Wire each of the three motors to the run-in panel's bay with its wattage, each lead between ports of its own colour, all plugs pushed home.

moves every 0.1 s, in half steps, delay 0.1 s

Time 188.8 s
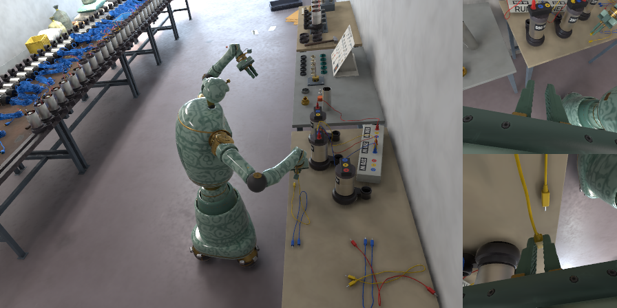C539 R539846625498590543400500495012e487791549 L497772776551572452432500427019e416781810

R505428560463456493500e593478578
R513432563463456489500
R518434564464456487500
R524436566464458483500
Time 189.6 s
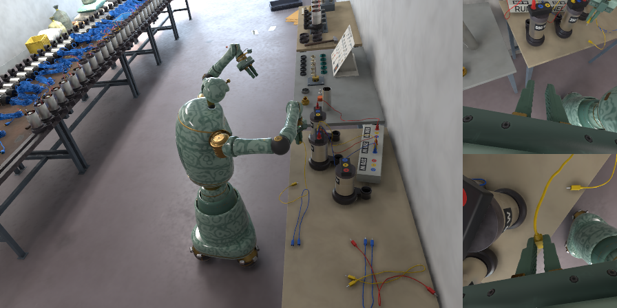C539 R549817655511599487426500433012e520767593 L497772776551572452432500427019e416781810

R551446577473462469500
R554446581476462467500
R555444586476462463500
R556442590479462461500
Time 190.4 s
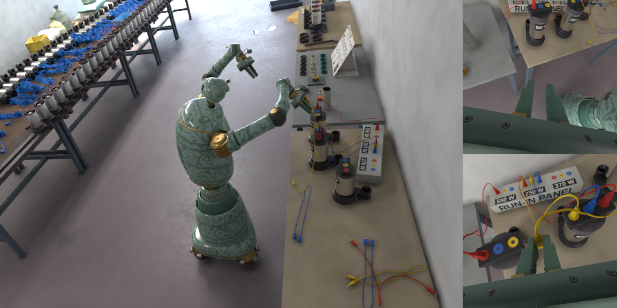C539 R572791693569569479472499404012e520761634 L497772776551572452432500427019e416781810

R541482565494474468500
R534518535497484481500
R525546509
R519556497
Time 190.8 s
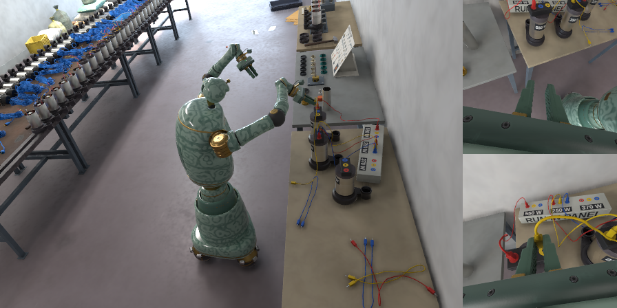C539 R579792702581557486483499401012e519766639 L497772776551572452432500427019e416781810

R513546496
R505526497
hold
hold
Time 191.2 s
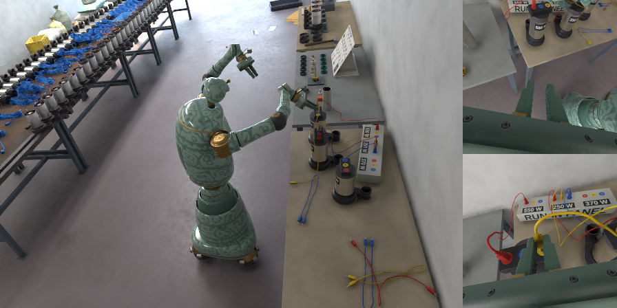C539 R581800701581558486484500401012e520772638 L497772776551572452432500427019e416781810

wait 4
R498498498
hold
hold
hold
R502510500
R504520503
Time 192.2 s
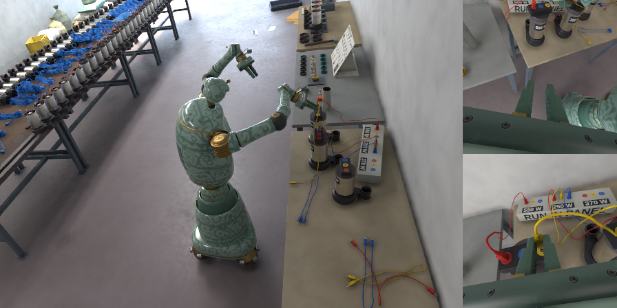C539 R581800701580558486483500401012e521772638 L498772776551572452432500427019e416781810

R502520502
R500514502
R500512500
R500510500
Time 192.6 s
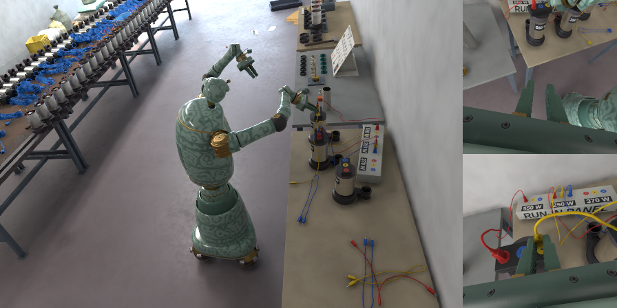C539 R582804702580558486483500401012e521774639 L498772776551572452432500427019e416781810

R498508500500498500500
hold
hold
R498510500500500498500
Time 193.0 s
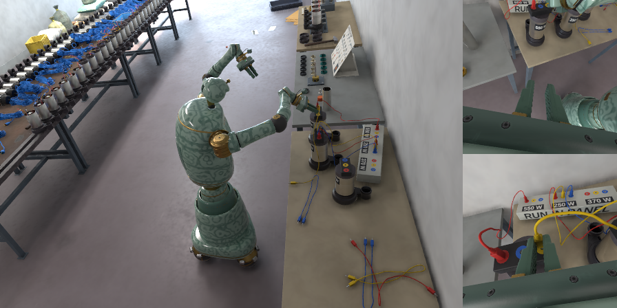C539 R582804702581556487484500401012e521775638 L497772776551572452432500427019e416781810

R498518500499500494500
R498522498500500500500
R500520498500500508500
R502524498502500513500
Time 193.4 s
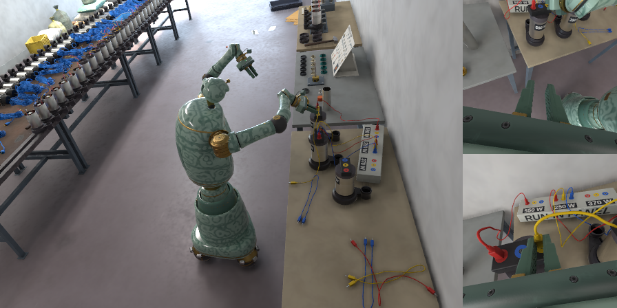C539 R582806702583554487484501401012e521776638 L497772776551572452432500427019e416781810

R502528498
R503526496503500507500
R503522496506500503500
R500518498500500498500
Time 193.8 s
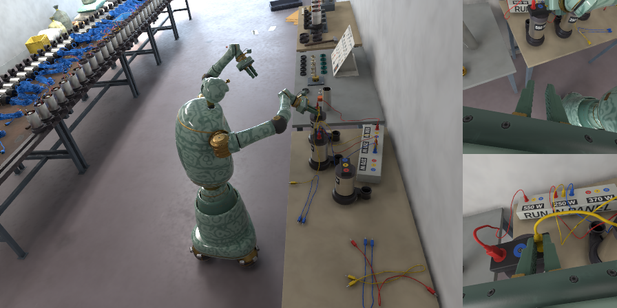C539 R582807702582556488484502401012e521776637 L497772776551572452432500427019e416781810

R500518500494500497500
R502518500491502502500
R502518500493502507500
R502518498499500508500
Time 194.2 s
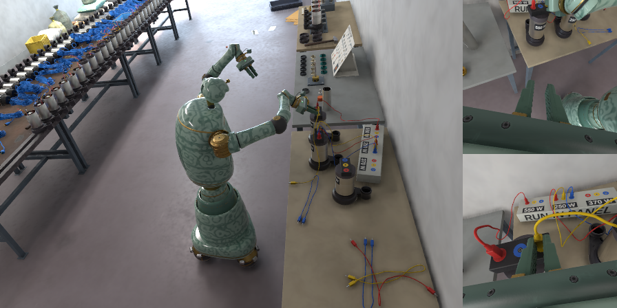C539 R582807702584553486484499401012e521777639 L497772776551572452432500427019e416781810

R502518498503500505500
R500512498504500503500
R498506498502500500500
R496502499500500500500
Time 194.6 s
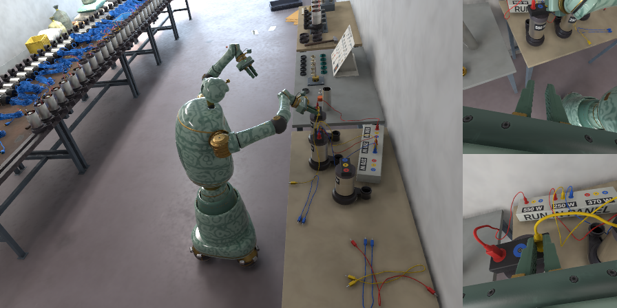C539 R582807702583553486484500401012e521777638 L497772776551572452432500427019e416781810

R496498499
R496498499500500500500
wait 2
R496498499500500500510
R496498499500500500508
